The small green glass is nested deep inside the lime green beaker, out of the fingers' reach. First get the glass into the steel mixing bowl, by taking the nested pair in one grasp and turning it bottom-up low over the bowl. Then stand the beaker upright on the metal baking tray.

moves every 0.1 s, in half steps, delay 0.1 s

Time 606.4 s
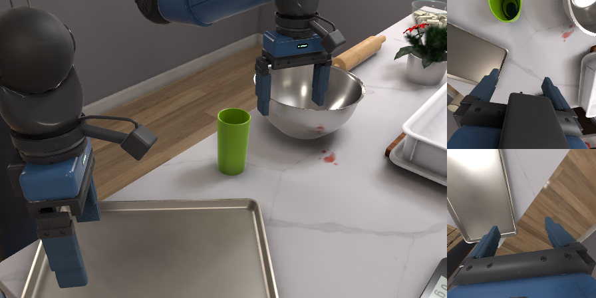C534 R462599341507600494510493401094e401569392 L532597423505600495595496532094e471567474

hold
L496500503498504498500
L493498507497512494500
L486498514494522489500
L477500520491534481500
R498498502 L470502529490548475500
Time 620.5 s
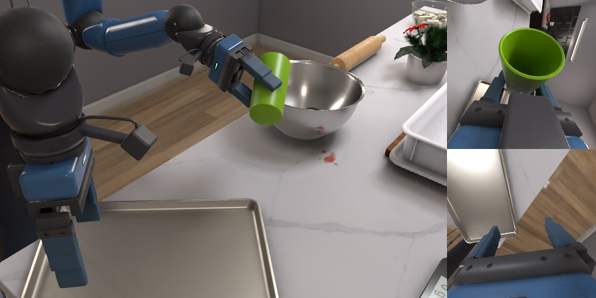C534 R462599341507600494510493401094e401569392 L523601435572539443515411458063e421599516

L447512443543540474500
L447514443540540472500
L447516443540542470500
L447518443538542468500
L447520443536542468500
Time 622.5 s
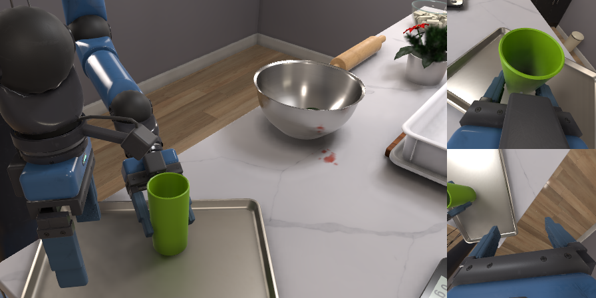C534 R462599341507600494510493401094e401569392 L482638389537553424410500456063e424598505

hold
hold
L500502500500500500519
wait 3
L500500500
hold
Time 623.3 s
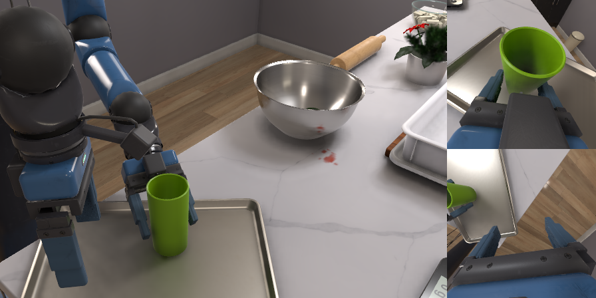C534 R462599341507600494510493401094e401569392 L482639389538553424410500456081e425598504

L499496504500500500512
L494492511
L489484520
L484472531502500502500
L480458541505500503500
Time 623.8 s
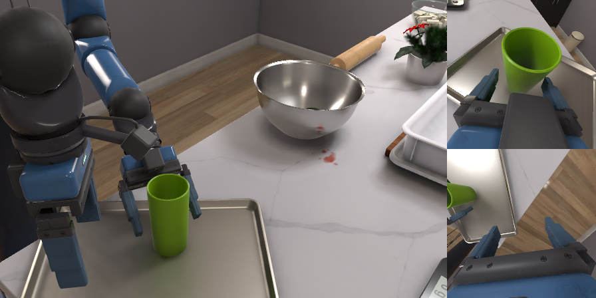C534 R462599341507600494510493401094e401569392 L481637391537553424410500456094e423598507

L475446552507500503500
L474442554508500503500
L475440552509500505500
L478444544509500505500
L483454533509500505500
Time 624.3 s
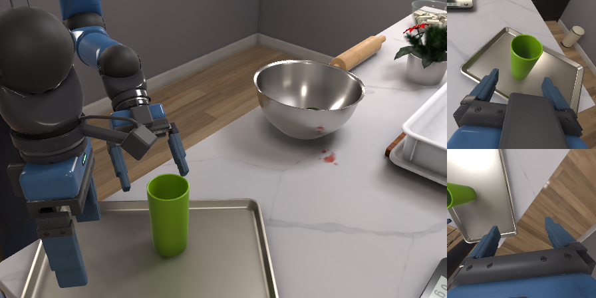C534 R462599341507600494510493401094e401569392 L474622404536559428410500456094e418599518

L489466522507500503500
L494478513505500503500
L497488508504500501500
L498494502
hold
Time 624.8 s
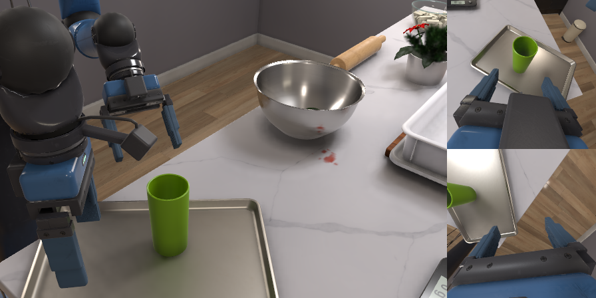C534 R462599341507600494510493401094e401569392 L471614411534564431410500456094e417599519

hold
hold
hold
hold
hold
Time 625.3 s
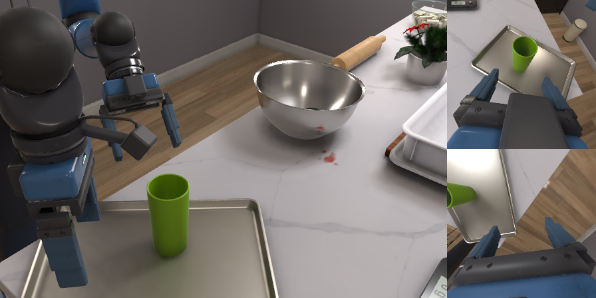C534 R462599341507600494510493401094e401569392 L471614410534564431410500456094e417599519

hold
hold
hold
hold
hold
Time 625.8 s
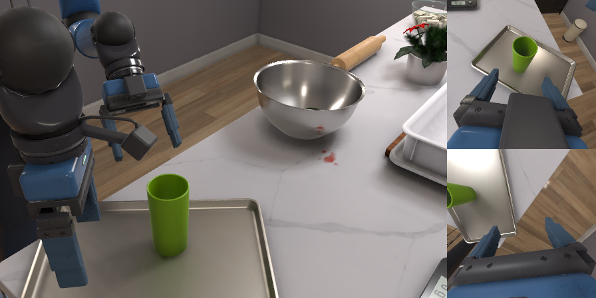C534 R462599341507600494510493401094e401569392 L471614410534564431410500456094e417599519

done
